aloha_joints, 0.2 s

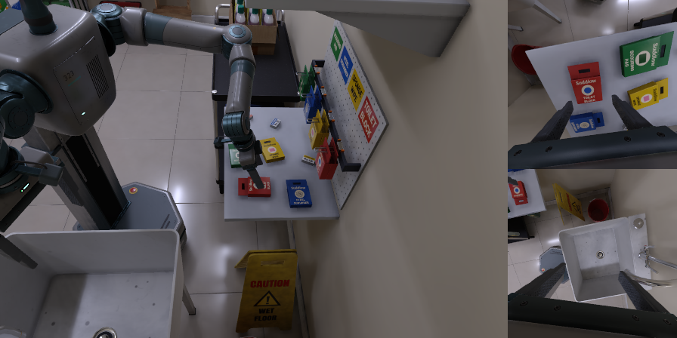R joints 2 114 21 118 -58 97 -146, 387 -463 406, 0 0 -100, 0 -100 0, 128. L joints 88 17 -102 94 66 -81 -81, 682 50 80, 33 12 -94, -31 95 1, 94. Torso joints 764. Base. Camera 803 -638 974, -13 61 -78, 96 28 7
[1.534, 0.297, -1.776, 1.636, 1.159, -1.415, -1.411, 0.73, 0.041, 1.994, 0.366, 2.063, -1.004, 1.696, -2.541, 1.00, 0.764, 0.000, 0.000, 0.000]

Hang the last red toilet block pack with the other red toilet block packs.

[1.510, 0.287, -1.750, 1.594, 1.236, -1.400, -1.463, 0.73, 0.041, 1.994, 0.366, 2.063, -1.004, 1.696, -2.541, 1.00, 0.764, 0.000, 0.000, 0.000]
